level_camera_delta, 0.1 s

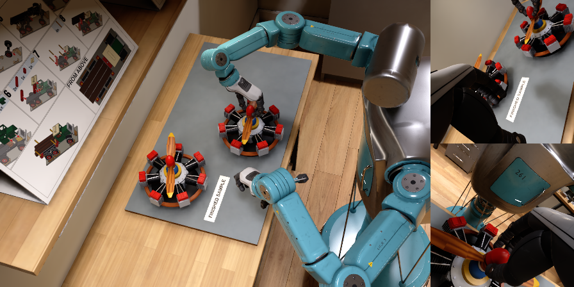R 23 1263 1054, 0 100 -1, 90 0 -44, 22, tips 15 27 125, 22 65 126, 4 63 126. L 20 1212 706, 0 100 -1, 60 -1 -80, 63, tips 15 -8 124, 21 -86 125, 4 -86 126. Base. Camera 1427, -6 81 59, 100 7 0

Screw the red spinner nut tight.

R499500501501504501484t501509497i499492498m501497498 L500500500500500500501t500500500i500500500m500500500 B500500500
